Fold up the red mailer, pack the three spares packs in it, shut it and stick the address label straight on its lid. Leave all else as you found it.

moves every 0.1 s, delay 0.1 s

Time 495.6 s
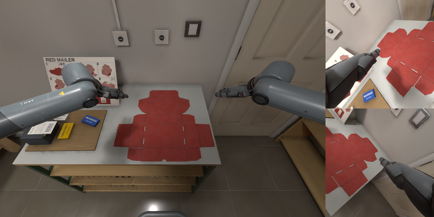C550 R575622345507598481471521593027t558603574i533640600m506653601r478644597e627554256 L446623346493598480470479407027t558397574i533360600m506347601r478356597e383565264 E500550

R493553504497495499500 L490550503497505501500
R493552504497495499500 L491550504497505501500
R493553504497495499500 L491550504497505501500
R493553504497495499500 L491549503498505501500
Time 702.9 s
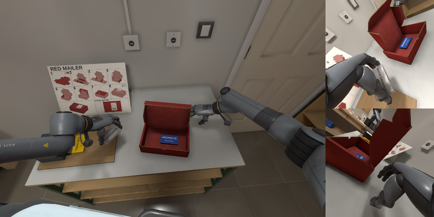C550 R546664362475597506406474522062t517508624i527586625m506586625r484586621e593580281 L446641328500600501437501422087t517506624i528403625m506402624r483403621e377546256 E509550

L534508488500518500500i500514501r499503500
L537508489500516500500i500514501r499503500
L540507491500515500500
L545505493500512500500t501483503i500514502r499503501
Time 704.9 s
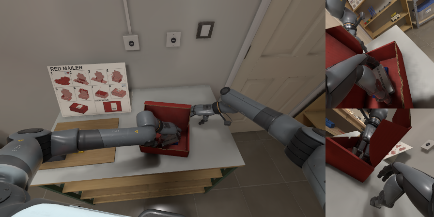C550 R546664362475597506406474522062t517508624i527586625m506586625r484586621e593580282 L510668335500600500407500464087t517506624i528403625m506402624r483403621e412592288 E509550

Li500514501r499502500
Li500514502r499502500
Li500514502r499502500
Li500514502r499503500
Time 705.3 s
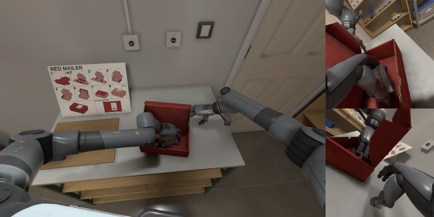C550 R546664362475597506406474522062t517508624i527586625m506586625r484586621e593580282 L510669335500600501407500464087t517506624i528403625m506402624r483403621e412592288 E509550

Li500514501r499503501e501507494
Li500514501r499503501e502516487
L500500500i500514501r499503501e504520483
Li500514502r498502500e506520482
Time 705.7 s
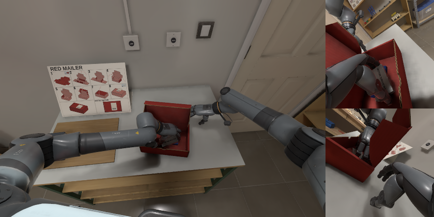C550 R546664362475597506406474522062t517508624i527586625m506586625r484586621e594580281 L510668335500600501407500464087t517506624i528404625m506402624r483404622e413597283 E509550

L500501501i500514502r498501500
Li500514502r498501500
Li500514501r498502500
Li500514501r498502500
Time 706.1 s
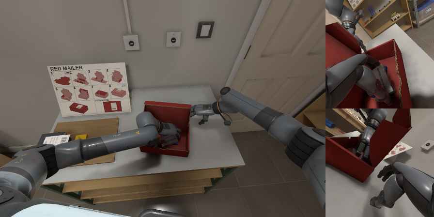C550 R546664362475597506406474522062t517508624i527586625m506586625r484586621e593580282 L511668336500600501407500464087t517506624i528404625m506402624r483404621e414600281 E509550

Li500514501r498502500
Li500514502r498503500
Li500514502r498503501
Lt501485502i500512501m500502500r499502500
Lt500494501i500505500m500501500r499501500
Lt500501500i500499500m500499500r500499500
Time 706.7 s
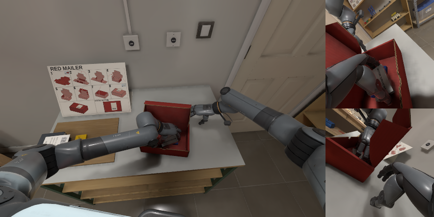C550 R546664362475597506406474522062t517508624i527586625m506586625r484586621e593580282 L510669336500600501407500464087t517506624i528404625m506402624r483404621e414600281 E509550

hold
Lt500501500i500499500m500498500r500498500
hold
hold
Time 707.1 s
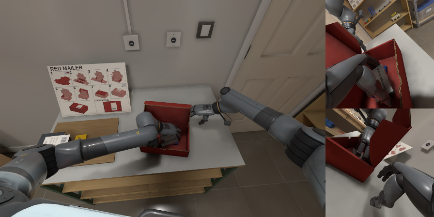C550 R546664362475597506406474522062t517508624i527586625m506586625r484586621e593580282 L510669336500600501407500464091t517509623i528402625m506401624r483402621e414600281 E509550

Lt500499500
Lm500499500
hold
hold
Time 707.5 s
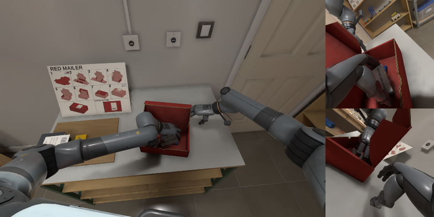C550 R546664362475597506406474522062t517508624i527586625m506586625r484586621e594580281 L510669336500600501407500464091t517508623i528401625m506400624r483402621e414600281 E509550

Lm500498500
Li500500501
hold
hold
Li500501500m500500501
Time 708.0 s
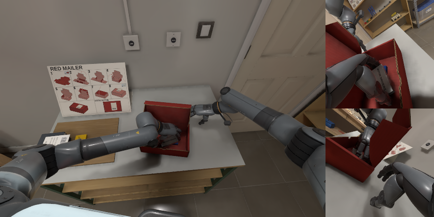C550 R546664362475597506406474522062t517508624i527586625m506586625r484586621e594580282 L510668336500600501407500464092t517508623i528401625m506399625r483402621e414600281 E509550

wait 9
Lm500500499
hold
Lm500501499
Lm500501500
hold
hold
hold
Lm500501501
hold
hold
Lt500499499
hold
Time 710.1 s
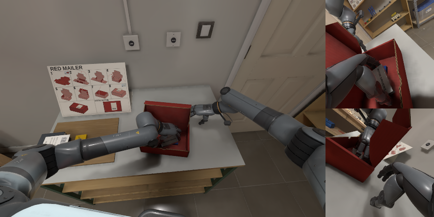C550 R546664362475597506406474522062t517508624i527586625m506586625r484586621e594580281 L511669336500600501407500464091t517508623i528401625m506400625r483402621e414600281 E509550

Lt501500500
Lt500500501
Lt500501501
Lt500499501
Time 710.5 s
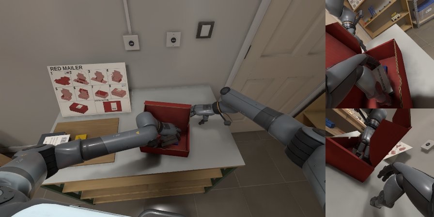C550 R546664362475597506406474522062t517508624i527586625m506586625r484586621e593580281 L510669336500600501407500464092t517509623i528401625m506400625r483402621e414600281 E509550

hold
L500499499
L499483497
L499463494
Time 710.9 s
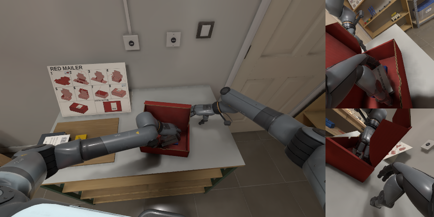C550 R546664362475597506406474522062t517508624i527586625m506586625r484586621e593580281 L510666335500600501407500464091t517508623i528401625m506400625r483402621e413599281 E509550

L498459483i500498500m500497500r500497500
L496466469i500497500r500496500
L493476462t500501500
L488483463500499500500i500499500
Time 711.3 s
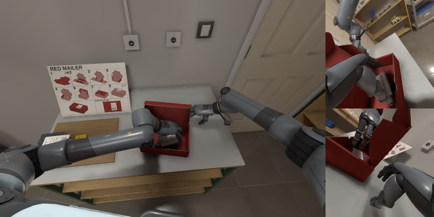C550 R546664362475597506406474522062t517508624i527586625m506586625r484586621e593580281 L508651324500600501407500464093t517508624i529399625m506398625r482398621e405596276 E509550

L474489478499498500500
L459494497499497500500
L450496507499496500500
L449497509499496500500
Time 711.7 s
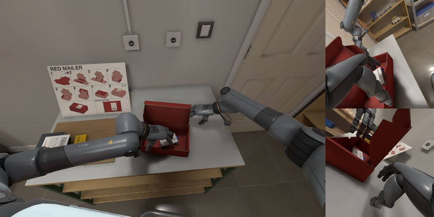C550 R546664362475597506406474522062t517508624i527586625m506586625r484586621e593580281 L493647319500600501408500460094t517508623i529398625m506398625r482398621e392587268 E509550

L449497509500496500500
L451496509500496500500
L451496509500495501500
L450496510500495501500t500501500i500499500m500499500r500499500
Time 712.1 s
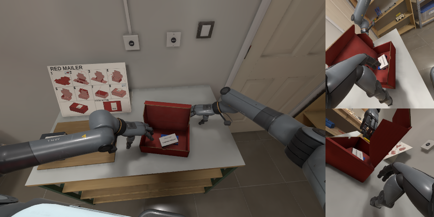C550 R546664362475597506406474522062t517508624i527586625m506586625r484586621e593580282 L471646323500600501411501454094t517508623i529398625m506398625r482398621e381570261 E509550

L454497507500491500500t500503499i500498499m500497500r500497500
L459496505499485500500
L462496503499483501500
L463496503500482501500i500496499
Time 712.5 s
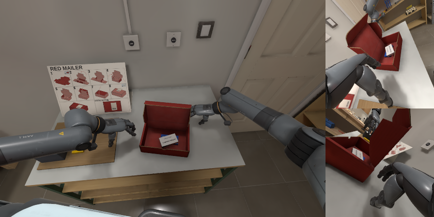C550 R546664362475597506406474522062t517508624i527586625m506586625r484586621e594580281 L452644326500600500422500438096t517511622i528400625m506395625r482395621e377555254 E509550

L464497503500482500500t500502500i501494498m500498500r500498500
L464498503500482500500e497486481
L463499503500482501500e498492479
L463500503500482501500e497497478
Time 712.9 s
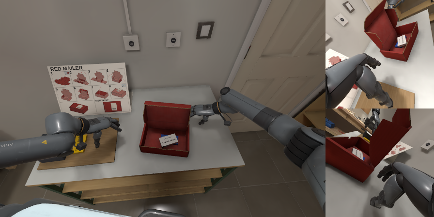C550 R546664362475597506406474522062t517508624i527586625m506586625r484586621e593580281 L436643327500600500442500419096t517513622i529396624m506393625r482393621e376548246 E509550

Re500500501 L464500503500483500500e498502478
L463500503500483500500e498506476
L462501503500482501500e499509476
L463500503500482501500
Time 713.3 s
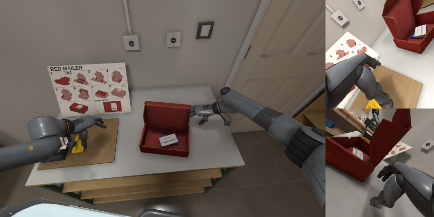C550 R546664362475597506406474522062t517508624i527586625m506586625r484586621e593580282 L420643328500600500465501406096t517513622i529396624m506393625r482393621e375550236 E509550

L463500503500482501500
L463500503500482501500
L463505503500482500500
L464510503500482500500
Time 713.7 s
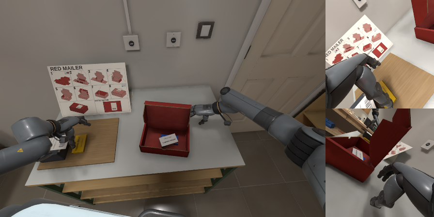C550 R546664362475597506406474522062t517508624i527586625m506586625r484586621e593580282 L403643330500600500492500400096t517513622i529396624m506393625r482393621e376556228 E509550

L464513503500482501500
L465515503500483501500
L476511502500489500500
L491504501500496500500
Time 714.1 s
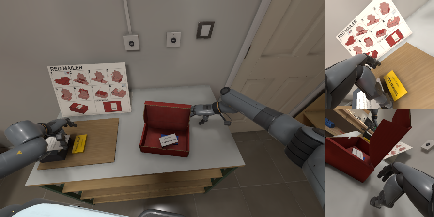C550 R546664362475597506406474522062t517508624i527586625m506586625r484586621e594580282 L389649331500600500515500401096t517513622i529396624m506393625r482393621e378564225 E509550

hold
hold
hold
hold
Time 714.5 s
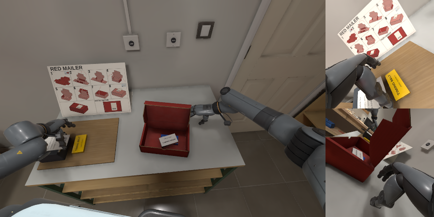C550 R546664362475597506406474522062t517508624i527586625m506586625r484586621e593580282 L389649331500600500516500401096t517513622i529396624m506393625r482393621e377565225 E509550

hold
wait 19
Li500497499
Lt500505498i501492496m500497498r500499499
Lt500513494i502484491m500489493r499493496
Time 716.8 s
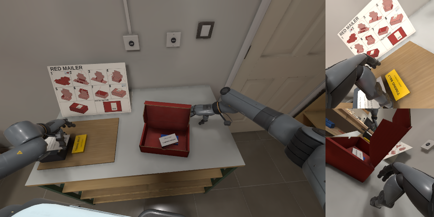C550 R546664362475597506406474522062t517508624i527586625m506586625r484586621e593580282 L389649331500600500516500401096t517514621i529393623m506392624r482393621e377565225 E509550

Lt500520488i502479485m500485490r498485491
Lt500518488i502481486m500480486r498483489
Li501489490r498484488
Li501495494m500492493
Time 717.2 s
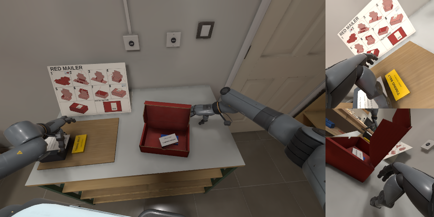C550 R546664362475597506406474522062t517508624i527586625m506586625r484586621e593580282 L389649331500600500516500401096t517534610i532372609m506372610r480375609e377565225 E509550

Lt500503496r499495495
hold
Lt500498500i500502502m500502502r500502501
L502501501
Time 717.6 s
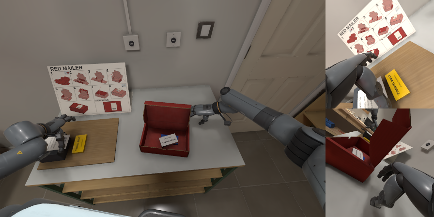C550 R546664362475597506406474522062t517508624i527586625m506586625r484586621e593580282 L389649331500600500516500401096t517536607i532371607m506370608r480370605e377565225 E509550

L504502501t500497502i500503503m500503503r500503503
L505502501i500500501m500501500r500504503
L506502502t500496503i500502501m500502501r501505505
L506502502t500498502i500503502m500503502r500502502e501505502
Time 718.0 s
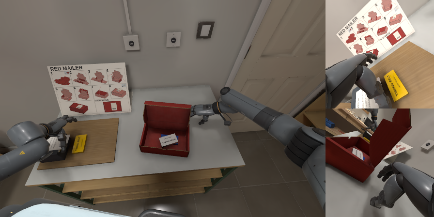C550 R546664362475597506406474522062t517508624i527586625m506586625r484586621e593580282 L391650332500600500516500401096t517532609i531373609m506372610r480375609e378566226 E509550

L505503501t500496505i499506505m500504504r501505504e500502501
L505502501t500497505i500504504m500504504e500502501
L505502501t500496504i499505504m500504504r501506504e501505501
L505503501t500497502i499506504m500505504r500504503e501505501
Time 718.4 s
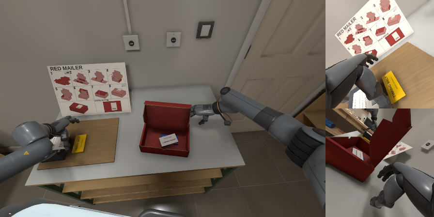C550 R546664362475597506406474522062t517508624i527586625m506586625r484586621e594580281 L393651332500600500516500401096t518525617i531379614m506377615r481380613e378568226 E509550

L505503501t499496501i499506504m500505504r501505503e501504501
L505502501t500498500i499505504m500506504r500504503e501504501
L504504501i500504503m500505504e502506501
L503511501m500504502e503511501
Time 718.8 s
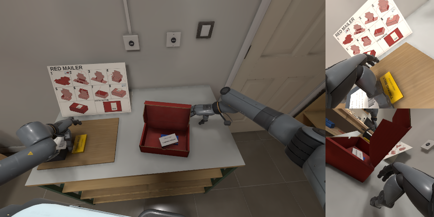C550 R546664362475597506406474522062t517508624i527586625m506586625r484586621e593580282 L395653333500600500516500401096t517523617i530385619m506384620r481385617e379570227 E509550

L501518500t500497501e505515501
L500520500501499500500i500503501m500502500e505515501
L500520500t500493503i500505502m500503501e506516501
L500521500500500500500t500501499i500500499m500499500e506516501
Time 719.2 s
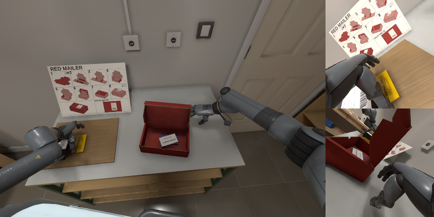C550 R546664362475597506406474522062t517508624i527586625m506586625r484586621e593580281 L396661333500600501517501401096t517519618i530389621m506387621r481386617e381577227 E509550

L500520500t500497500i500502501m500502501r500502501
L500520500t500501500i500497499m500499500
L500518500t500495502i500501501m500501500
L500511499t500489504i500505502m500503501
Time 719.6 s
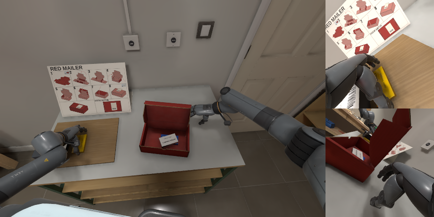C550 R546664362475597506406474522062t517508624i527586625m506586625r484586621e594580281 L396670333500600500516500401096t517518619i530389620m506387621r481387618e384583228 E509550

Lt500484504i500509503m500505501
Lt500504499i500498499m500499500
L500500500m500500501r500503502
Lt500504499i500498500m500499500
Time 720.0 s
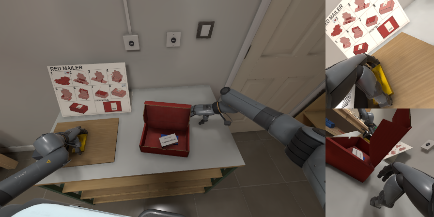C550 R546664362475597506406474522062t517508624i527586625m506586625r484586621e593580282 L396670333500600500516500401096t517516620i530390621m506389622r482389619e384584228 E509550

Lt500491502i500505502m500503500
Lt500500501i500501501m500501501
Lt500501500i500501500r500503501
Lt500495501i500504501m500502501
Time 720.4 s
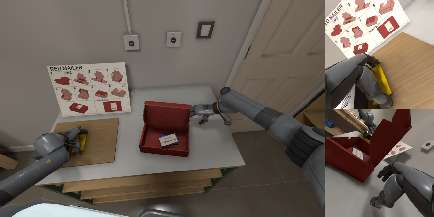C550 R546664362475597506406474522062t517508624i527586625m506586625r484586621e593580282 L396670333500600500516500401096t517513621i529392622m506391623r482392620e384584228 E509550

Lt500499500i500502501m500500501
Lt500495502i500502501m500501500
Lt500489503i500506502m500503501r500503500
Lt500483503i500509502m500505500
hold
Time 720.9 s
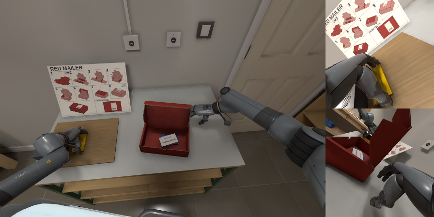C550 R546664362475597506406474522062t517508624i527586625m506586625r484586621e593580282 L396670333500600500516500401096t517508623i529395623m506393624r482394621e384584228 E509550

Lt500487503i499510504m500507501r500503501
Lt500490503r500504501
Lt500491502i499509503m500505501
Li500507502m500503500r500502501
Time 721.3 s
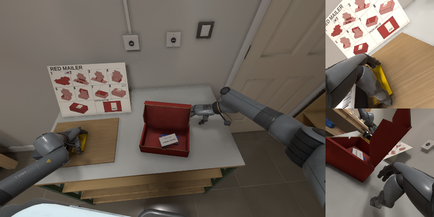C550 R546664362475597506406474522062t517508624i527586625m506586625r484586621e593580282 L396670333500600500516500401096t516509623i529396624m506396624r482396621e384584228 E509550

Lt501486503i500508502
Lt501479505i499511503m500504501r500502500
L500500499t501478505m500505501r500502500
L500492499i499512503
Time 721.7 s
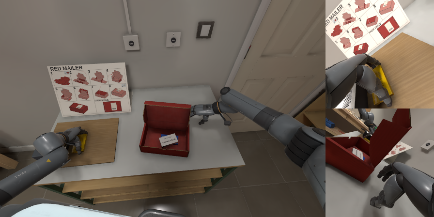C550 R546664362475597506406474522062t517508624i527586625m506586625r484586621e593580282 L396670333500600500516500401096t517508623i529396624m506396625r482396621e384583229 E509550

L500483499m500506501r500504501
L500478500
L500480500t500491500i500506501m500504500
L500487501t500496500m500503500
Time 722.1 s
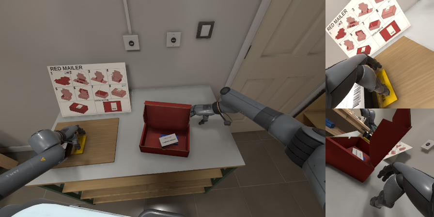C550 R546664362475597506406474522062t517508624i527586625m506586625r484586621e593580282 L396662333500600501516501401066t517487627i528408627m506402625r483399622e381578227 E509550

L500496500t499519496i501493497m500498499r500500499
Lr500501499
L500500500t500516497i501493498
Lt500507499i500496500m500498500r500499500
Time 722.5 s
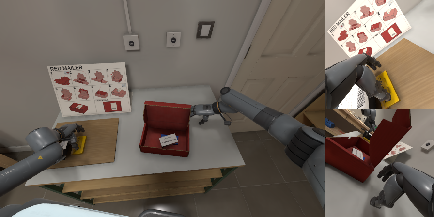C550 R546664362475597506406474522062t517508624i527586625m506586625r484586621e594580281 L396661333500600500516500401087t517504624i528402625m506400625r483400621e381577227 E509550

Lt500504499i500497500m500497500r500497500
L500501499t500501500i500499500m500499500r500499500
L500502498501500500500t500504499i500496499m500496500r500496500
L499503498t500501500i500499500m500499500r500499500
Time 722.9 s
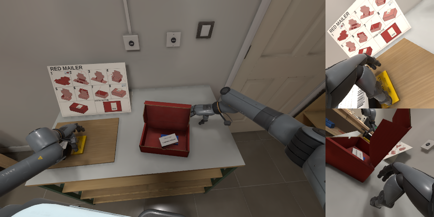C550 R546664362475597506406474522062t517508624i527586625m506586625r484586621e593580281 L396661332500600501516501401094t517508623i529398625m506398625r482398621e381577227 E509550

L499503498t500505498i501495498m500494499r500495500
L500502498500501500500t501500500i500500501m500500499r500501500
L500502499501501500500t500505498i501495498m500495499r500495499
L500502499i500498500m500498501r500498500
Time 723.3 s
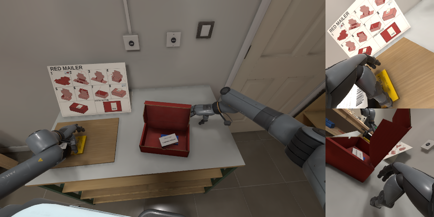C550 R546664362475597506406474522062t517508624i527586625m506586625r484586621e593580281 L395662332500600502515502401096t517511622i529395623m506394624r482395621e382578226 E509550

L500502498t500508497i501493497m500493498r499492497
L499502498t500503499i500497499m500497499r500497499
L499503498t500507496i501493495m500493495r499493496
L499503498501501500500t500501499i500500499m500500499r500500499
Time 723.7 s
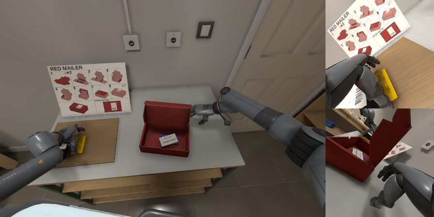C550 R546664362475597506406474522062t517508624i527586625m506586625r484586621e593580282 L395663331500600502515502401096t517518620i530389621m506388622r481388619e382579225 E509550

Lt500505497i501495497m500495497r500496497
L500502499t500506497i501494496m500494496r499495496
L500507499m500494497
L500513499m500497498
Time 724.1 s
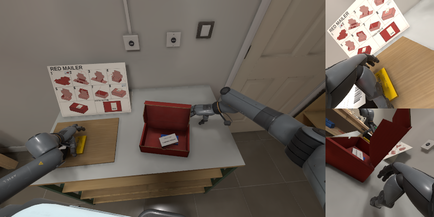C550 R546664362475597506406474522062t517508624i527586625m506586625r484586621e593580282 L395665331500600503515503401096t516524616i530383617m506382618r481383614e383580224 E509550

L500516500
L500516500r500499500
L501511500
hold
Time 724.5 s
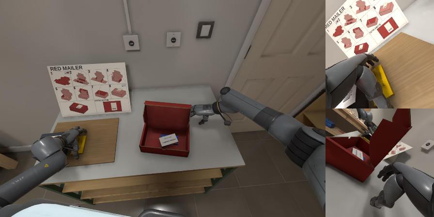C550 R546664362475597506406474522062t517508624i527586625m506586625r484586621e594580281 L395671331500600503515503401096t517524616i530382616m506381617r481381614e385585225 E509550

hold
hold
Lt500498500i500503502m500503502r500503502
L499500500t500498501i500501500m500501500r501506504
Lt500499500i500501501m500502501r500502501
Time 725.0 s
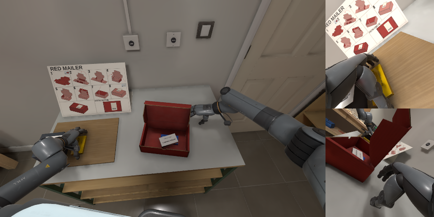C550 R546664362475597506406474522062t517508624i527586625m506586625r484586621e593580281 L395672331500600503515503401096t517522617i530384617m506382618r481384616e385585225 E509550

Lt500495502i500503502m500505503r501505503
L500500500499500500500t500496502i500503502m500504503r500505503
Lt500496502i499506504m500504503
Lt500497502i500503502m500504503r500499499
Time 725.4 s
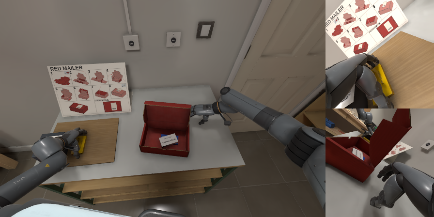C550 R546664362475597506406474522062t517508624i527586625m506586625r484586621e593580282 L395672331500600502515502401096t517518619i530387619m506387621r482389619e385584225 E509550

Lt500497502i499505504m500505503
L500500500499500500500t500497502i499505503m500506503
L500501499t500496502i499505503m500506502r500499500
L499502499t500494502i499506502m500507501r500499500
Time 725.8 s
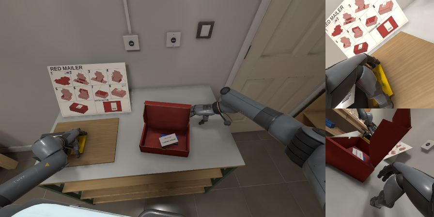C550 R546664362475597506406474522062t517508624i527586625m506586625r484586621e593580282 L395671331500600502514502401096t517515621i529393623m506389624r481387617e384584226 E509550

Lt500494502i499506502m500507501
Lt500499500i500499500
Lt500501500i500499500m500504501
L500500498
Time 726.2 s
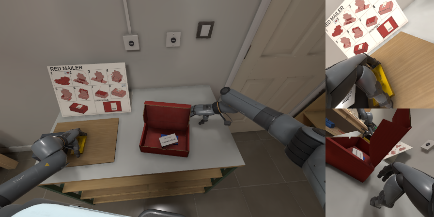C550 R546664362475597506406474522062t517508624i527586625m506586625r484586621e593580282 L395671331500600502514502401096t517514621i529395624m506392624r481386617e384584226 E509550

L500497499
L500494500i500499500m500504501
L500491500499500500500t500495501i500501500m500501500r500501500
L501488500t500489503i500505501m500503500r500502501
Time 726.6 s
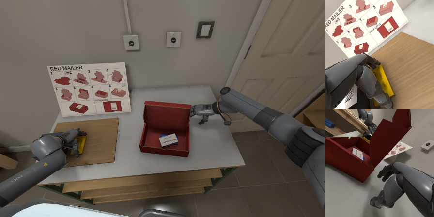C550 R546664362475597506406474522062t517508624i527586625m506586625r484586621e594580281 L395669331500600501515501401096t517513622i529396624m506396625r481386617e384582226 E509550

L501486500t500496501i500503501m500502500r501505503
L501484500t500499501r501510503
L501485500t500501500i500496499r501510502
L501491501i500498499
